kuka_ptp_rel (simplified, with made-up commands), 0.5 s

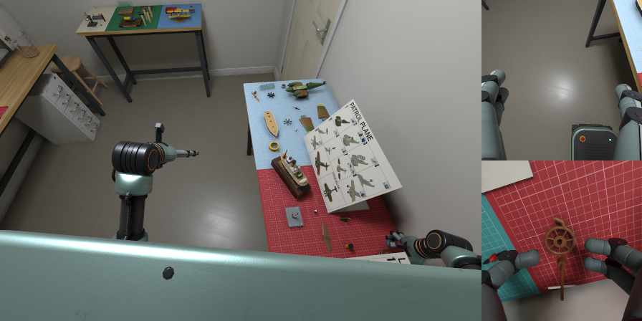R joints -26 50 73 58 -54 -12, 234 -575 32, 0 1 -100, 100 -8 0, 47, tips 0 -33 130, 12 32 131, -12 32 131. L joints -10 5 136 0 -88 90, 460 259 318, 61 6 -79, -2 -100 -9, 126, tips 0 75 145, 12 -74 147, -12 -74 147. Torso joints 937. Base. Camera 119 3 863, 51 4 -86, 8 -100 0

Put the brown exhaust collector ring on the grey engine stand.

R: PTP_REL {A1 2.08, A2 -2.10, A3 -2.95, A4 -1.22, A5 0.19, A6 -2.14}
